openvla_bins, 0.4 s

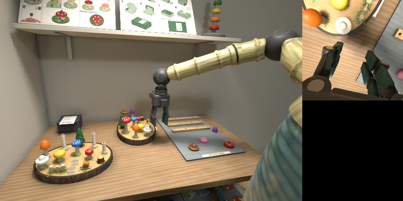R 42 107 829, -4 96 29, 94 -6 35, 53. Base. Camera 480, 4 -96 -29

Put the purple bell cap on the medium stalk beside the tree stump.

198 131 160 128 121 127 120 128 128 128
